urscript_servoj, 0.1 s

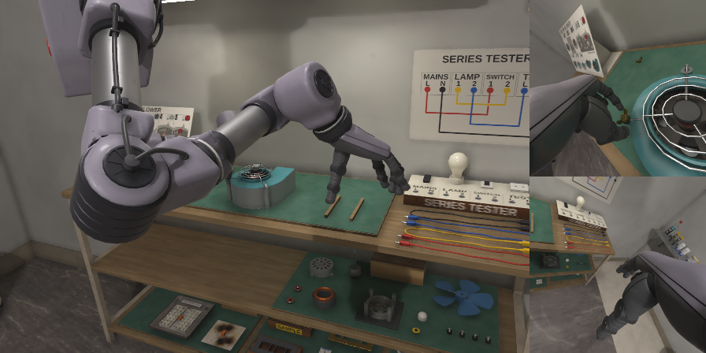R joints -24 56 140 25 -69 42, 380 -360 335, 0 0 -100, 100 0 0, 96, tips 15 -12 123, 26 105 124, 5 106 125, -16 106 122, -40 102 103. L joints -11 2 97 -33 -94 103, 305 392 115, 1 -1 -100, 22 -98 1, 18, tips 14 -23 125, 22 -69 126, 5 -44 66, -12 -42 57, -27 -39 52. Torso joints 650. Base. Camera 8 -973 667, 28 88 -38, 94 -33 -8
servoj([-0.4166, 0.9724, 2.4402, 0.4443, -1.2103, 0.7384]) # right
rq_move(0) # right
set_thumb([0.015, -0.012, 0.123]) # right
set_index([0.026, 0.105, 0.124]) # right
set_middle([0.005, 0.106, 0.125]) # right
set_ring([-0.016, 0.106, 0.122]) # right
set_little([-0.040, 0.102, 0.103]) # right
servoj([-0.1975, 0.0432, 1.6894, -0.5777, -1.6334, 1.8023]) # left
rq_move(207) # left
set_thumb([0.014, -0.023, 0.125]) # left
set_index([0.022, -0.069, 0.126]) # left
set_middle([0.005, -0.044, 0.066]) # left
set_ring([-0.012, -0.042, 0.057]) # left
set_little([-0.027, -0.039, 0.052]) # left
set_torso([0.650])
set_base([0.000, 0.000, 0.0000])

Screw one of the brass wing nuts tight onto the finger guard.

servoj([-0.4208, 0.9781, 2.4405, 0.4447, -1.2060, 0.7437]) # right
servoj([-0.1497, 0.0400, 1.6485, -0.5667, -1.7302, 1.9100]) # left
rq_move(203) # left
set_thumb([0.014, -0.022, 0.125]) # left
set_index([0.022, -0.070, 0.126]) # left
set_middle([0.005, -0.043, 0.072]) # left
set_ring([-0.012, -0.041, 0.063]) # left
set_little([-0.027, -0.038, 0.057]) # left
